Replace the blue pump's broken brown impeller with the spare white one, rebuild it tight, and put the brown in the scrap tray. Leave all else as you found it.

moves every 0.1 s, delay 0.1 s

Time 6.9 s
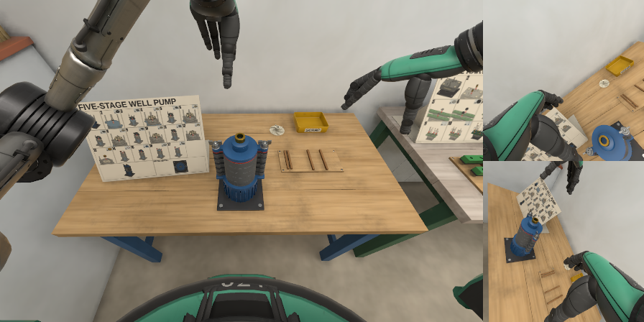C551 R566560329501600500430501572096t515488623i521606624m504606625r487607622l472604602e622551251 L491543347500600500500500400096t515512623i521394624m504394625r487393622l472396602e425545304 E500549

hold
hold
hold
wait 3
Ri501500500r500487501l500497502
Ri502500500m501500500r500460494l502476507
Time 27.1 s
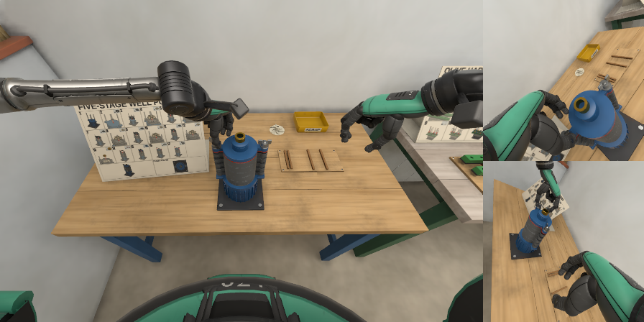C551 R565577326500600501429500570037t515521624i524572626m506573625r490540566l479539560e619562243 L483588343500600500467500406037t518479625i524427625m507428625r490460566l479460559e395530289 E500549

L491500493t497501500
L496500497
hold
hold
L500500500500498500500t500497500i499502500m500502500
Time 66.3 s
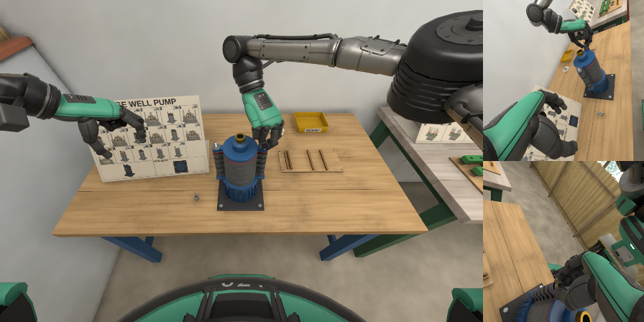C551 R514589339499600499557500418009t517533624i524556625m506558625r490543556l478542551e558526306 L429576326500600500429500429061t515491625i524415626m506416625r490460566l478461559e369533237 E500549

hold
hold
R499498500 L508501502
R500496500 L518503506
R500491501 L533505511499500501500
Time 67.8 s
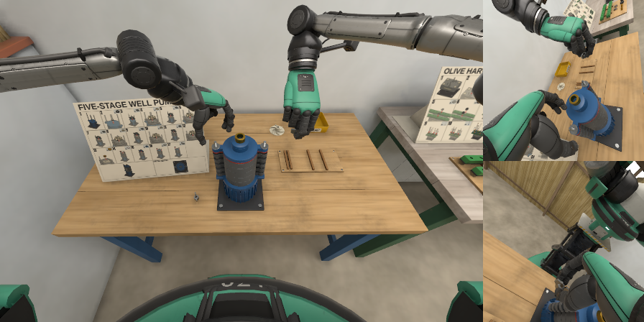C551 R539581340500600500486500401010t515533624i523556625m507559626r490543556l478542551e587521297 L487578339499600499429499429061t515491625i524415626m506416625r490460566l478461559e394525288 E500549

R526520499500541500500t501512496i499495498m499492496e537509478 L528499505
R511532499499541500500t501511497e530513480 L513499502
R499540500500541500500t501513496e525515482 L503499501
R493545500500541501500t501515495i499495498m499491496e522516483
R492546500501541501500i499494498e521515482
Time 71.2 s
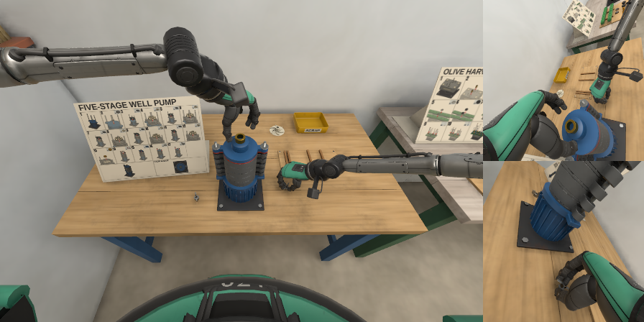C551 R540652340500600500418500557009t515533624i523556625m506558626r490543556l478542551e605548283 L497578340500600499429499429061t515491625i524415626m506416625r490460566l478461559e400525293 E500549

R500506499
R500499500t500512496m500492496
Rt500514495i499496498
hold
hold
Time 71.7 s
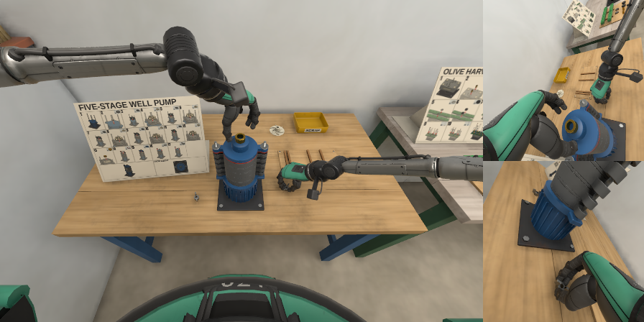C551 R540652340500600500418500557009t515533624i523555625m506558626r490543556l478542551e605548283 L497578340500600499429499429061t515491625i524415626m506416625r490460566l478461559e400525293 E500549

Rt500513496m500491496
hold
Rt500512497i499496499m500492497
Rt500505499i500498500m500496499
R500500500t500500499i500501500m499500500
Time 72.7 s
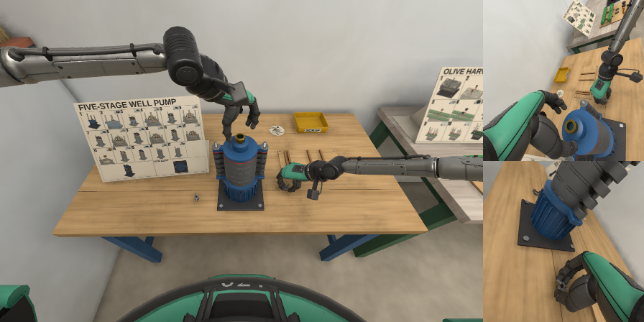C551 R540653340500600500418500557014t515531624i524558625m506561626r490543556l478542551e605548283 L497578340500600499429499429061t515491625i524415626m506416625r490460566l478461559e400525293 E500549

Rt500496500i500507500r500499504l500499503
Rt500499500i500505500m500503499r500498507l501498506
Ri500503500l501499503
Rr500500503l500500502
Rr500500502l500500502
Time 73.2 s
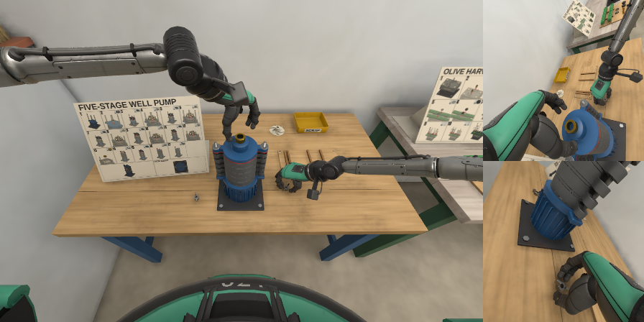C551 R540653340500600500418500557025t515526624i524566625m506567625r490541563l479539556e605548283 L497578340500600499429499429061t515491625i524415626m506416625r490460566l478461559e400525293 E500549

Rr500500502
hold
Rl500500502
Rr500499501 L500502500
L500506500500499500500
Rl501500500 L500512500
L500516499
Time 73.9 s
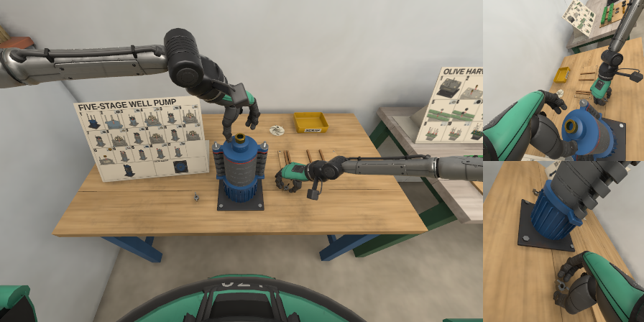C551 R540653340500600500418500557025t515527624i524567625m506567625r490540566l478539560e605548283 L497579341500600499430499429061t515491625i524415626m506416625r490460566l478461559e400526293 E500549

L500518500
L500518500
L500516500
L500512499
L499508499
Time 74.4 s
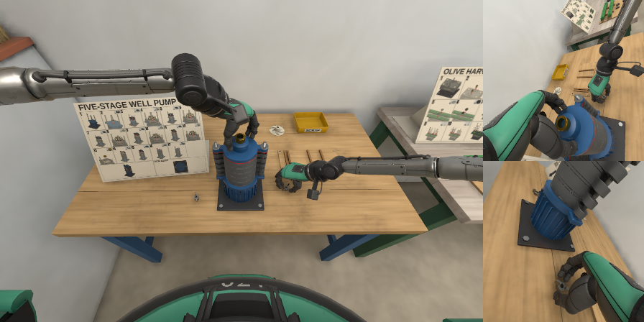C551 R540653340500600500418500557025t515527624i524567625m506567625r490540566l479539559e605548283 L497587341500600499430499429061t515491625i524415626m506416625r490460566l478461559e401529293 E500549

hold
L500500500
Lt500499500m500501500
Lt500495500i500504500m500505500
hold
Lt500495500i500504500m500505500
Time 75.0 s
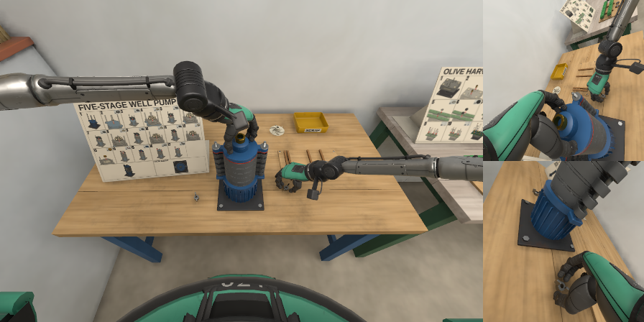C551 R540653340500600500418500557025t515527624i524567625m506567625r490540566l479539559e605548283 L497590340500600499430499429059t515490625i524416626m506417625r490460566l478461559e401530294 E500549

Lt500496500i500505500m500505500
Lt500496500i500505500m500505500
Lt500496500i500505500m500505500
Lt500496500i500506500m501500500
Lt500496500i500506500
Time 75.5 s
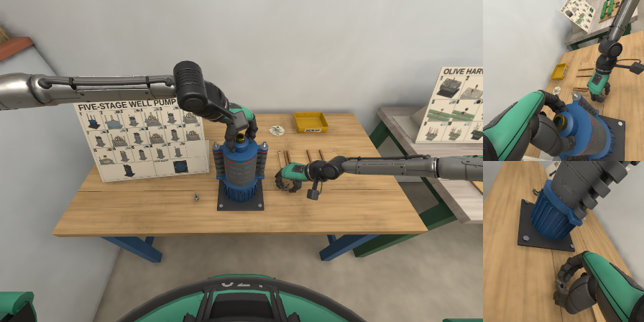C551 R540653340500600500418500557025t515527624i524567625m506567625r490540566l479539559e605548283 L497589341500600500430499429044t515483625i524425626m506424626r490460566l478461559e401530293 E500549

Lt500499499i500502499m500502499
Lt501491498i499505498m500507498r500500499l501500499
Lt501483497i499509498m499510498r500500497l501500497
Lt502478495i498512498m500512497
Lr500500497
Lr500500497l501499498
Ll501499498
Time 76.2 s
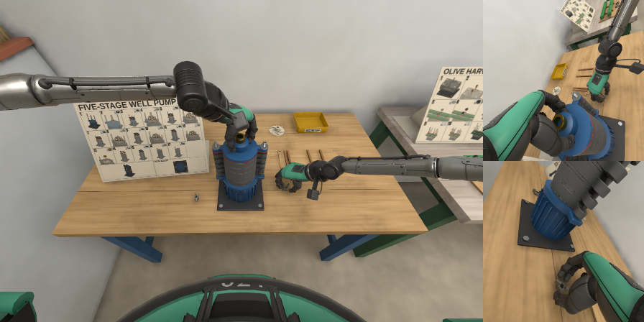C551 R540653340500600500418500557025t515527624i524567625m506567625r490540566l479539559e605548283 L497590340500600500430499429040t515481624i524427625m507425625r490460561l479460555e401530294 E500549

Li499512498m499512497r500500497l500500498
Lr500500497l500500498
L499497500500499500500
L499495500r500499498l500499498
R499496499 L500491500
R499491499 L500486500
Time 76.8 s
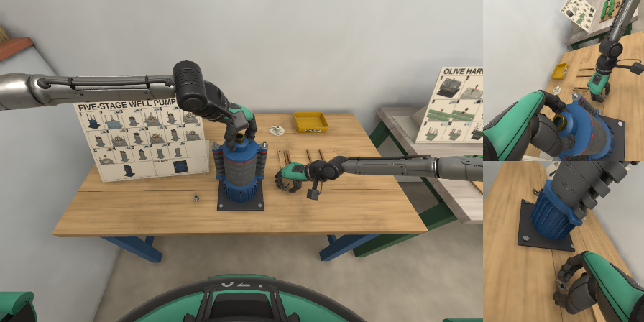C551 R540653340500600500418500557025t515527624i524567625m506567625r490540566l479539559e605548283 L497589340500600499430499428040t515481624i524427626m506425626r490460558l479460552e400530293 E500549

R500481499e509497491 L500482500r499499499l500499499
R500471499e512491489 L500481500
R500461499500504500500e514484488 L499481500
R499454500500509500500t500498500i500502500m500502500 L499481500r500499499e498490498
R499452499499517500500t500492500i500508500m500508500e517489480 L493481499e496490494
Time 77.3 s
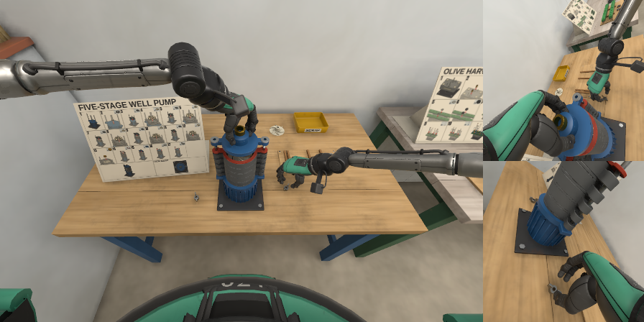C551 R539641340500600501419500558025t515527624i524567625m506567625r490540566l479539559e609544279 L497582341500600499430499428040t515481624i524427626m506425626r490459557l478458551e400527293 E500549

R499451499499526500500e516496477 L486483497e488492491
R500449499499533500500 L474488495e479498483
R499446500500538500500 L462494493e473501476
R499444500500541500500 L453498493e468504469
R498443500500542500500 L450499493e468505465
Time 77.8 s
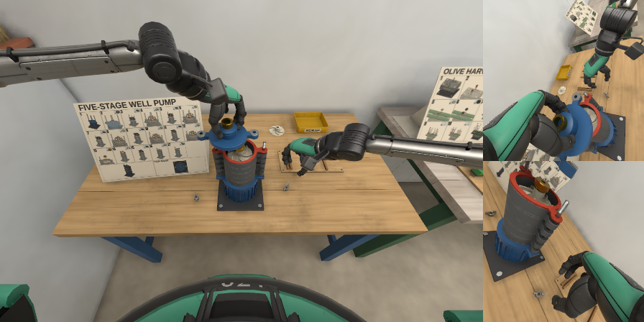C551 R539616340500600500454500589041t515519624i524575625m506575625r490540566l479539559e616540270 L487576339500600500431500428040t515481624i524427626m506425626r490458556l478458551e392525286 E500549

R498445500500541500500 L449500492e470507462
R496447499499541500500 L449500492500501500500e471507459
R489454499499541500500 L450501492e476507459
R477466498498541499500e459484548 L451504492e479508461
R463478500498541499500e443485555 L454508493
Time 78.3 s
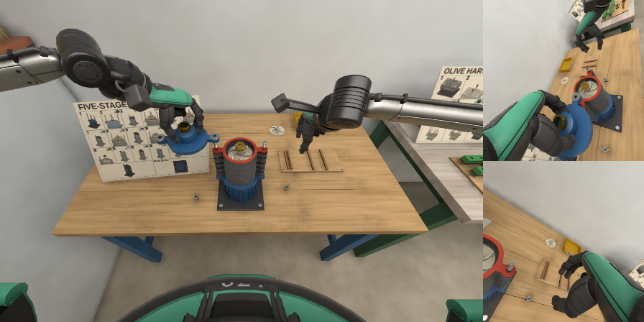C551 R538589340499600501525499597041t515519624i524575625m506575625r490540566l479539559e611534279 L461576335500600500430500429040t515481624i524427626m506425626r490458556l478458551e377528266 E500549

R451490499498541499500e428484555 L459519494t500479495r500499499
R444498498498541499500e417479548 L467529496
R442500498499541499500e411471536 L474538496
R445500499500541499500e414471522 L477543496
R448499500500539500500e419477510 L478544496e497502493
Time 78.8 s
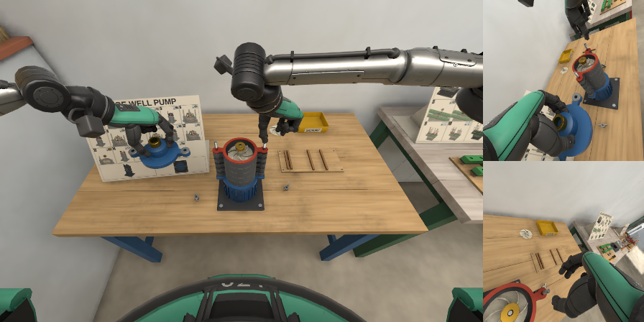C551 R515583339500600500583500556041t515519624i524575625m506575625r490540566l479539559e576524302 L442588332500600500430500429040t515481624i524428626m506425626r490457556l478458551e372533251 E500549

R457501499500532501500e434484503 L478544496e499507492
R470501499500522501500e454491498 L479544496e500511493
R484500499500512501500e474495497 L479545495e500510496
R494499500500505501500 L479543496
L479544496
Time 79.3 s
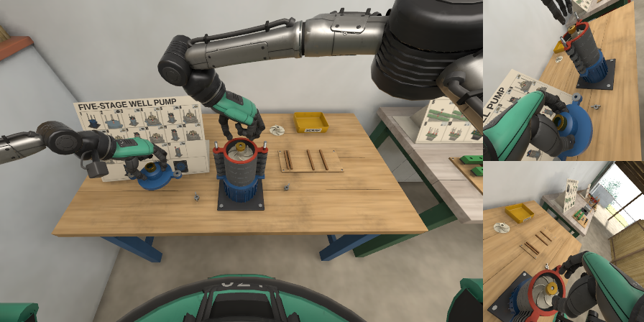C551 R496584339500600500599500511041t515519624i524575625m506575625r490540566l479539559e547517304 L431612331500600499430499429040t514481624i524428626m506425626r490457556l478458551e371536248 E500549

L479544496500501500500
R500500499 L481542496
L485539497
L490535498
L496530499
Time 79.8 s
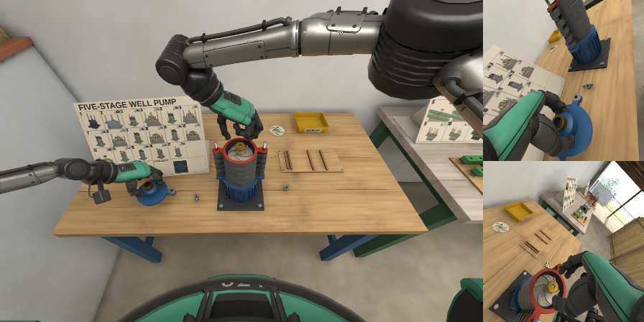C551 R496584339500600500600500510041t515519624i524575625m506575625r490540566l479539559e546517304 L420637329500600499429499429040t514481624i524428626m506425626r490457556l478458551e372541252 E500549

L499523499
L500515499
L500507500
L500502500
hold
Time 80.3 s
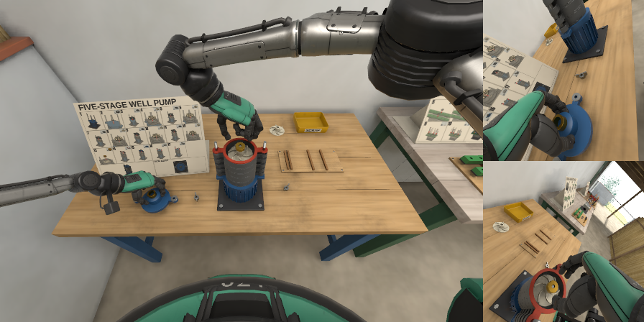C551 R496584339500600500600500510041t515519624i524575625m506575625r490540566l479539559e546517304 L419646329500600499429499429040t514481624i524428626m506425626r490457556l478458551e374544255 E500549

hold
hold
L500499500
L500502500e501499504
L500504500
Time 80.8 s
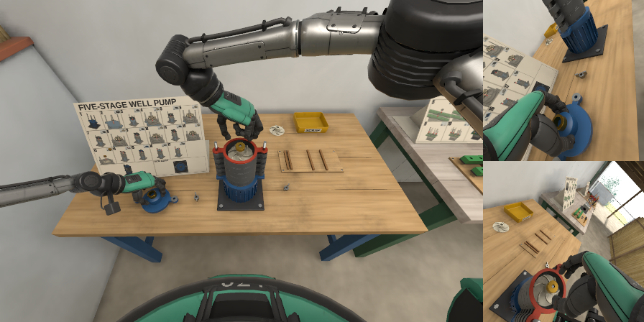C551 R496584339500600500600500510041t515519624i524575625m506575625r490540566l479539559e546517304 L419647329500600499429499429040t514481624i524428626m506425626r490457556l478458551e374544256 E500549

L500504500
L500504500
L500498500
hold
hold
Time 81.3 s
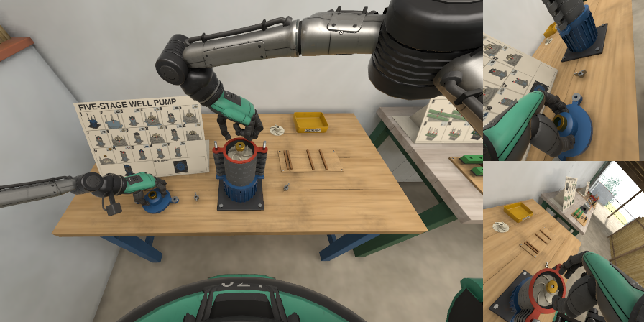C551 R496584339500600500600500510041t515519624i524575625m506575625r490540566l479539559e546516304 L419648329500600500429500429040t514481624i524428626m506425625r490457556l478458551e374545257 E500549

L500499500
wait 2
L500500499t502481496i498509497m501509497
L500500500t501492499i499504499m500504499
Lt500501500i500499500m500499500
Lt500501500
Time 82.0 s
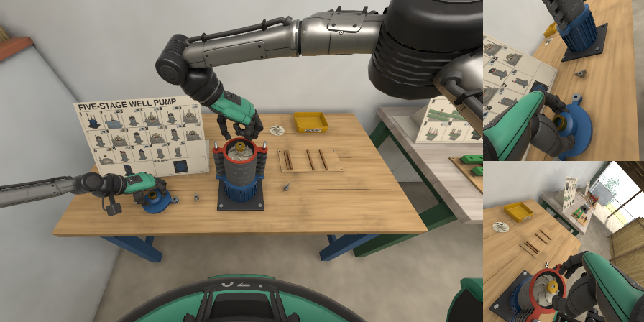C551 R496584339500600500600500510041t515519624i524575625m506575625r490540566l479539559e546516304 L419648329500600500429500429043t514483624i524427625m506424626r490457556l478458551e374545257 E500549

Lt500501500i500498500m500498500
Lt500502500i500498500m500498500
Lt500504500i500495500m500496500r500500501
Lt500507500i500492500m500495500r500501502l501502503
Lt500504500r500502506l501502505
Lt501502500r500501504l500501504
Lr500501506l500501502
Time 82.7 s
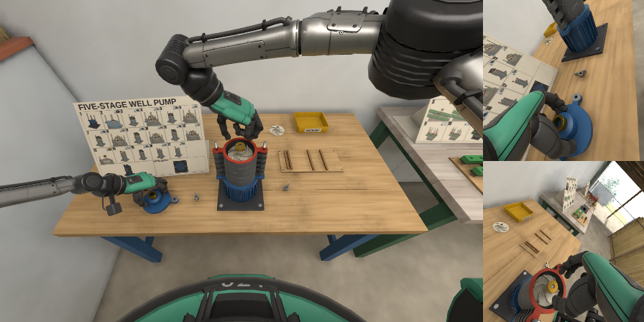C551 R496584339500600500600500510041t515519624i524575625m506575625r490540566l479539559e546516304 L419648329500600500429500429056t514489624i524418625m506418626r490459560l479460555e374545257 E500549

Lr500501505l500500502
hold
Ll500500502
Lr500500501l500500502
hold
R500502500
R501505501e498497499 Ll501500501
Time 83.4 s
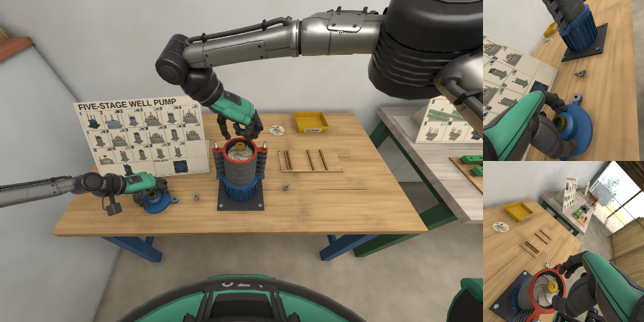C551 R496584339500600500600500510041t515519624i524575625m506575625r490540566l479539559e546516304 L419648329500600500429500429057t515489624i524418625m506418626r490460566l478461559e374545257 E500549

R501509501
R501512501
R501516501
R501515501
R500513500
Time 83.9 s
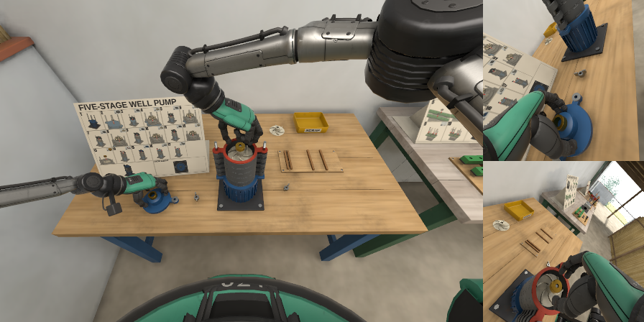C551 R496590340500600500600500510041t515519624i524575625m506575625r490540566l479539559e545519305 L419648329500600500429500429057t515489624i524418625m506418626r490460566l479461559e374545257 E500549

R500510500
R500506500
hold
hold
Rt500501500m500499500
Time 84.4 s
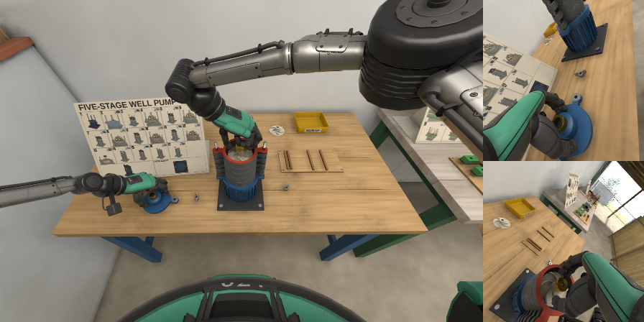C551 R496594340500600500600500510041t515519624i524575625m506575625r490540566l479539559e544520305 L419648329500600500429500429057t515489624i524418625m506418626r490460566l479461559e374545257 E500549

Rt500505500i500496500m500495500
hold
Rm500495500
Rt500503500i500496500m500495500
Rt500503500m500495500
Ri500497500m500495500
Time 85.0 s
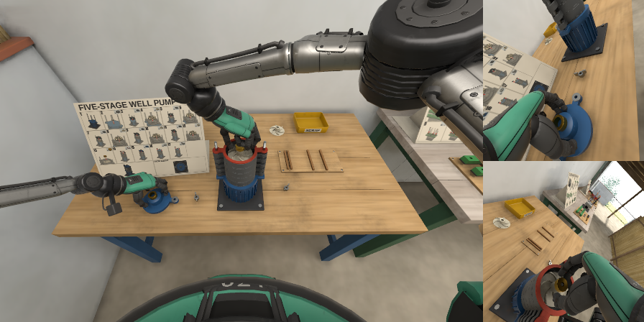C551 R496593340500600500600500510028t515525624i524569625m506567625r490540566l479539559e544520305 L419648329500600500429500429057t515489624i524418625m506418626r490460566l479461559e374545257 E500549

Rt500503500i500496500m501500500
Rt500503501m500501500
Rt500503500i500496500
Rt500504500i500496500
Rt500502499i499500500m500499499
Rt500509498i499497499m500495498r500500499l500500499
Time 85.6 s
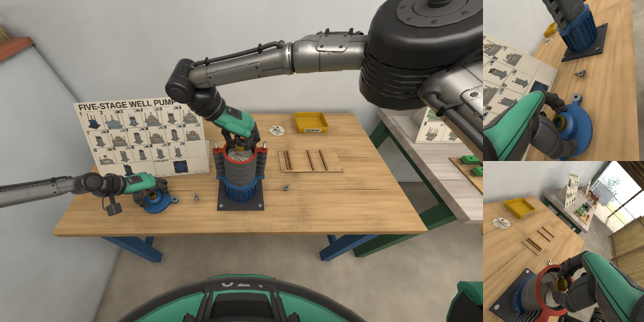C551 R496593340500600500600500510023t515529624i523566625m506567625r490540566l479539559e544520305 L419648329500600500429500429057t515489624i524418625m506418626r490460566l479461559e374545257 E500549

Rt501515496i499493498m500492498r500500497l500500497
Rt502519494i499491497m500491497
Rt501514496i499493498m500493498r500500497
Ri499493498r500500497l501501498
Rl501501498
Rr500500497l501501498
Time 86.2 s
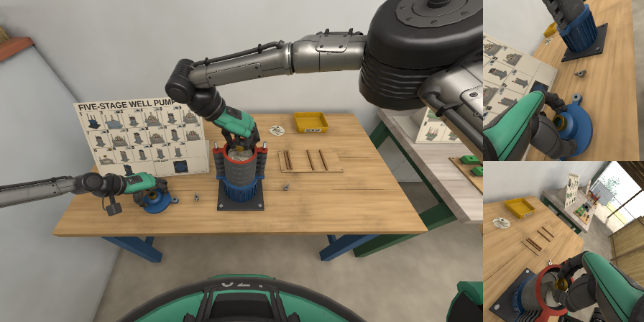C551 R496593340500600500600500510020t516530624i523565625m506566625r490540561l479540556e544520305 L419648329500600500429500429057t515489624i524418625m506418626r490460566l479461559e374545257 E500549

R500499500500498500500r500500497l500500498
R500499499500480500500 L500496500
R500499499500456500500r500501498l500500498e522482498 L500490500
R500499499500441500500t500516495i499492498m500492497l500501498 L500480499
R501499499501437500500t501518494i499491497m500491496r500501498e541478494 L500471499
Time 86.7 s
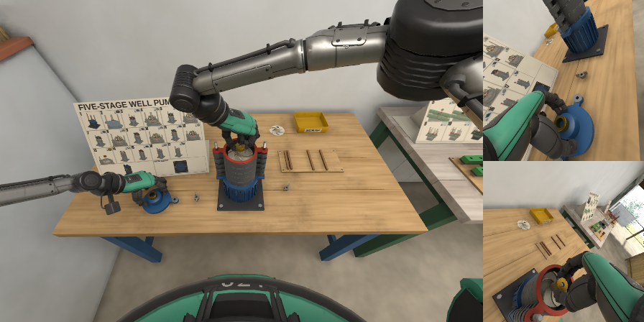C551 R496593339500600499582501557020t515530624i524565625m506566625r490541558l479541552e552515304 L419644329500600500429500429057t515489624i524418625m506418626r490460566l479461559e373543255 E500549

R501499499501436500500t501520493i499490497m500490496r499501499e546480491 L502462500
R501499499500436500500l500501499 L503455500
R501499500500436500500r499502499e553492486 L506448499
R501499500500437500500 L508444498
R501499501501442501500e544500484 L509446497500500500500
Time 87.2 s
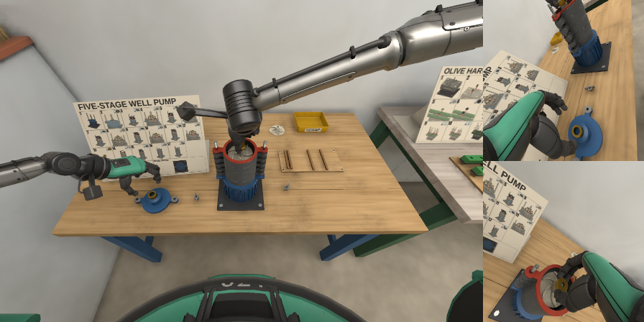C551 R496593339501600499495501600019t515530624i524563625m507565625r490542556l478542551e571509300 L421624328500600500429500429057t515489624i524418625m506418626r490460566l479461559e371538247 E500549

R501499501500449501500 L508452497
R501499501500454501500e516492489 L508456498
R500499502500460501500 L507462498
R500498503500466501500e509505497 L506466498
R500499503500469501500e515529502 L505469498
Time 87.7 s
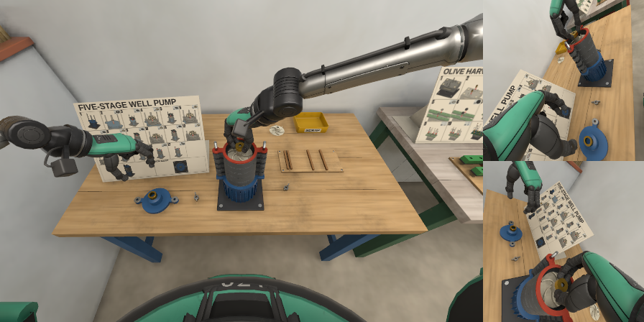C551 R496594338501600500423501564019t515530624i524563625m507565625r490543556l478542551e585507294 L425601327500600500429500429057t515489624i524418625m506418626r490460566l479461559e369535239 E500549

R500499503500468501500e519548504 L506469499
R500499503500464501500e513558506 L506467499
R500499503499461500500e502555507 L506465499
R500499503499457500500 L506465498
R499500503499450500500 L505469499500499500500
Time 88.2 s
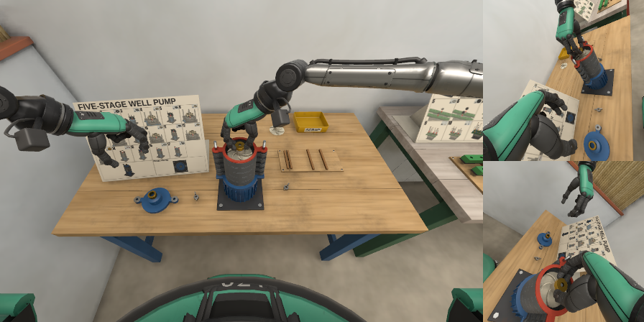C551 R496593339501600501400501498019t516530624i524563625m507565625r490543556l478542551e589532297 L428582326500600500429500429057t515489624i524418625m506418626r490460566l479461559e369533237 E500549

R499500503499442500500 L504478499
R499500502499437500500e445512522 L502487500
R498500502499435500500 L500495501
R497500502499436499500
R497500501499436499500e433497508
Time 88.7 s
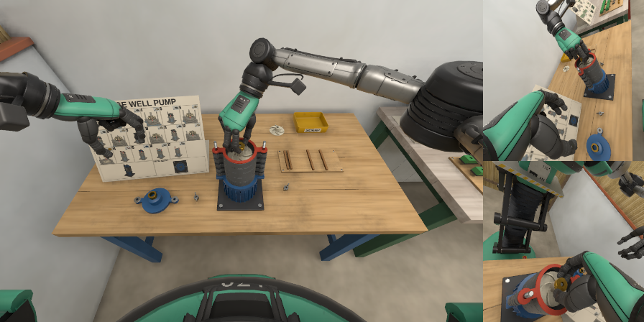C551 R496593340500600502454501411019t517531624i524564625m507565625r490543556l478542551e564538306 L429575325500600500430500429057t515489624i524418625m506418626r490460566l479461559e369533237 E500549

R497500500499436499500
R497499500499440499500
R497499499499461498500
R498499499499484498500
hold
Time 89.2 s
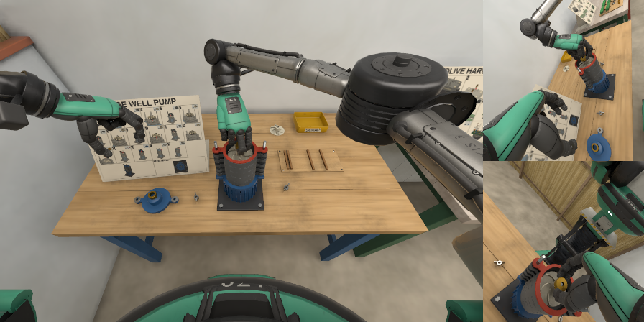C551 R496593340500600501531501405019t517531624i524564625m507565625r490543556l478542551e544536306 L429575325500600500430500429057t515489624i524418625m506418626r490460566l479461559e369533237 E500549

hold
R498499499500500500500t499515496i498493498m499493498
Rt500505499i499498500m500498500
Rt500499500i500501500m500501500
Rt500499500 L500500500
Rt500498500i500501500m500501500
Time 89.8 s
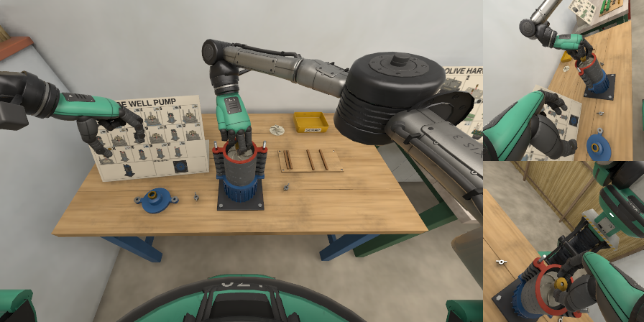C551 R496593340500600501532501405022t517530624i524566625m507567625r490543556l478542551e544536306 L429575325500600500430500429057t515489624i524418625m506418626r490460566l479461559e369533237 E500549

Rt500498500i500502500m500502500
Rt499494500i500504500m500505500r500499501l500499501
R500500499i500505500m500503500r500497503l500500503
Rt499496500i500503500r500498506l500499503
Rl501498506
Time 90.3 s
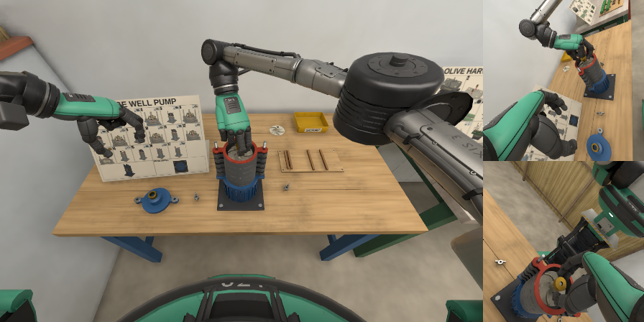C551 R496593340500600501531501405032t516524624i524570625m507571625r490541557l478542552e544536306 L430575325500600500430500429057t515489624i524418625m506418626r490460566l479461559e369533237 E500549

R500500500500504500500t499499500i499500500l501499503e501497500
R500500500500525500500r500500502l500500503e515500501
R501500500500548500500r500500502l500500502
R502500500500561501500e554506501
R503499500500564501500r500500502
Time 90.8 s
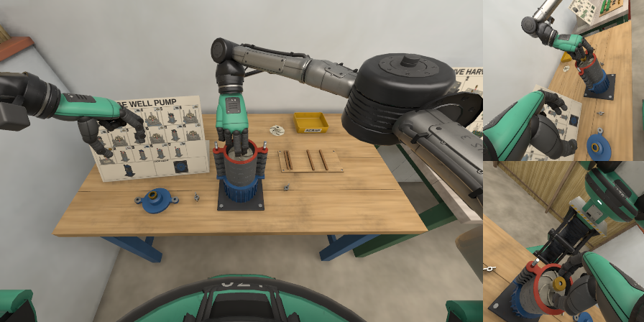C551 R496593340501600501500501400034t515522624i523572625m507571625r490540563l478540558e550537307 L430576325500600500430500429057t515489624i524418625m506418626r490460566l479461559e370533237 E500549

R502499500500564501500r500500502e566501490
R501499499500565502500l501499501
R500498499500565502500e561492480
R500498499500563502500
R500498499500556502500e537476482
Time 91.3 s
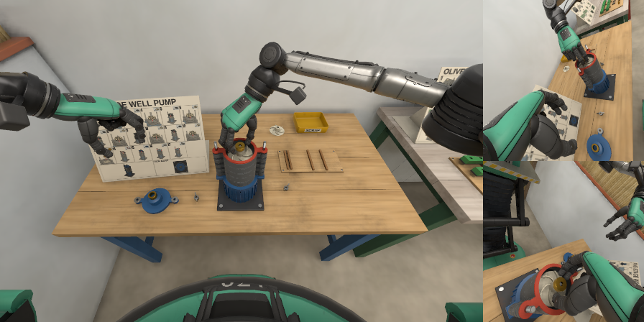C551 R496594339502600501410502457034t515522624i523572625m507571625r490540566l479539559e581536301 L429576325500600500430500429057t515489624i524418625m506418626r490460566l479461559e369533237 E500549

R500499499500548502500
R499499499500543502500e513468490
R499499499500540501500
R499499499500539501500e501481497
R499499499500538500500
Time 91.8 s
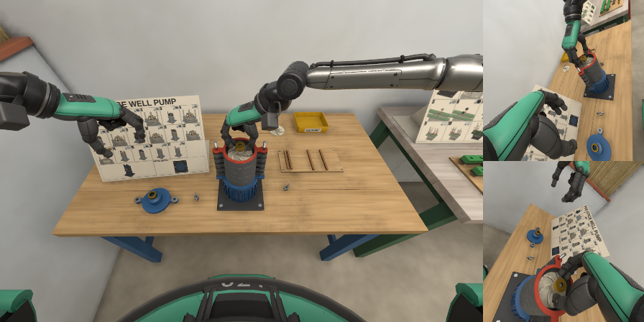C551 R496593339501600500408501539034t515522624i523572625m507571625r490540566l479539559e592522295 L430576325500600500430500429057t515489624i524418625m506418626r490460566l479461559e369533237 E500549

R500500499500541500500
R500499500500545500500
R499499501501549500500
R499500501500555500500
R499500500500561500500e454503520
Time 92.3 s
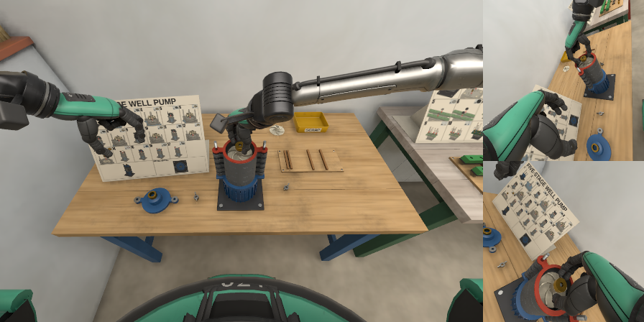C551 R496593339500600499459501591034t515522624i523572625m507571625r490540566l479539559e587520297 L430575325500600500430500429057t515489624i524418625m506418626r490460566l479461559e369533237 E500549

R499500500500564499500
R499500500500564499500e442508517
R499501499499564499500
R500500499499564499500e450516508
R500500498498564499500e449503503
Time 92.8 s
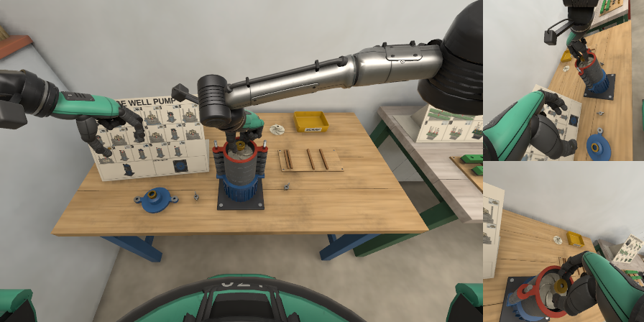C551 R496592339499600500570501572034t515522624i523572625m507571625r490540566l479539559e559524306 L430575325500600500430500429057t515489624i524418625m506418626r490460566l479461559e369532237 E500549

R500500498499560499500t500503500i500497500m500497500e454490498
R499500498499540499500t500505500i500495500m500495500
R499498499i500495500m500495500
R500500499499503500500t500504500i500495500m500495500
Rt500504500i500495500m499500500
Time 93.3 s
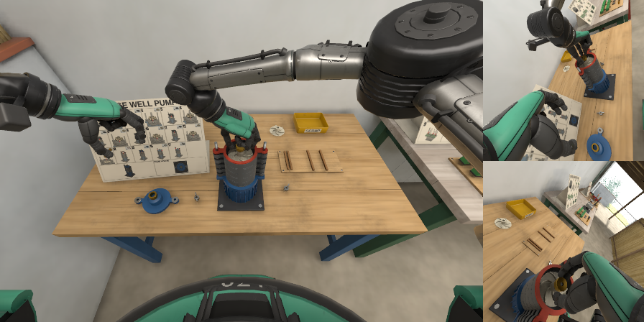C551 R496593339500600500599500511025t515527624i523567625m507567626r490540566l479539559e546524306 L430576326500600500430500429057t515489624i524418625m506418626r490460566l479461559e370533237 E500549

Rt500504500i500495500
Rt499500500i500499500m500498500
Rt500508497i499496498m500494498r500500499l500500499
Rt501515495i499492497m500491497r500500497l500500497
Rt501518494i499489496m500489496l501500497
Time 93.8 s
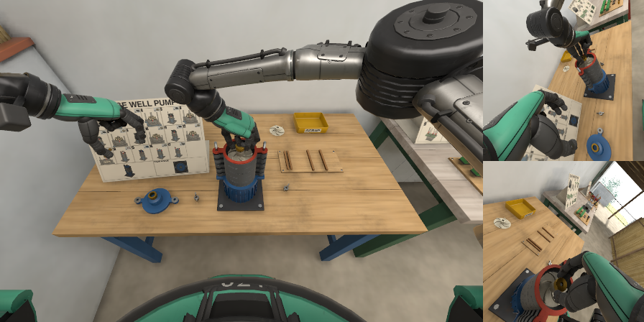C551 R496593339500600500599500511022t515529624i524565626m506566626r490540566l479539559e546524306 L430576325500600500430500429057t515489624i524418625m506418626r490460566l479461559e369533237 E500549

Rr500500497
Rt501517494r500500497l501501498
Ri498490497m499490496l500500498
Rr500500497l500500498
Rt501517495r500501497l500500498
R500499499500496500500
R500499499500475500500r500501498l500501498
